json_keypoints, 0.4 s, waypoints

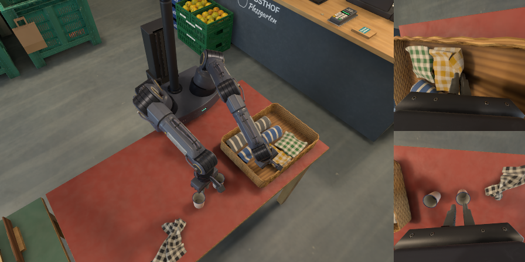R 603 -269 191, -1 0 -100, 17 -99 -1, 16. L 634 140 32, 1 50 -87, 0 -87 -50, 3. Base. Camera 957 -558 1216, -48 35 -80, 60 80 -1
{"right": {"points": [604.2, -269.9, 311.4, 600.4, -251.8, 191.5, 606.4, -287.1, 191.3]}, "left": {"points": [633.2, 79.7, 135.9, 633.8, 129.7, 26.2, 633.9, 149.3, 37.5]}, "base": [0.0, 0.0, 0.000]}

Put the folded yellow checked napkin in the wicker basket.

{"left": {"points": [633.1, 79.9, 135.7, 633.8, 124.3, 22.8, 633.9, 155.3, 40.6]}}
